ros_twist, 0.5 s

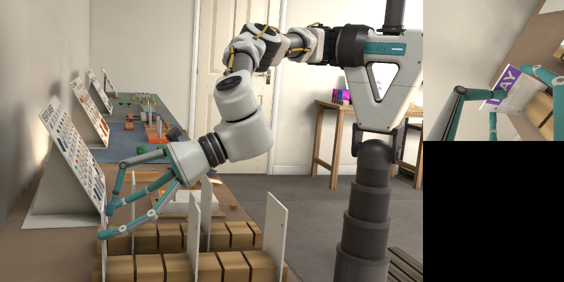R 888 -240 952, 63 -63 -45, -32 32 -89, 90, tips 0 23 184, 57 31 201, -57 32 201. Base. Camera 1400 330 1222, -82 -54 -19, -56 82 6

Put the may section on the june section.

twist: {linear: {x: 0.001, y: -0.001, z: 0.109}, angular: {x: 0.00, y: 0.00, z: 0.00}}
gripper: {position: 0.074}
thumb: {thumb_x: 0.000, thumb_y: 0.000, thumb_z: 0.000}
index: {index_x: -0.003, index_y: -0.001, index_z: 0.000}
middle: {middle_x: 0.005, middle_y: 0.001, middle_z: -0.001}
cmd_vel: {linear: {x: 0.000, y: 0.000}, angular: {z: 0.000}}
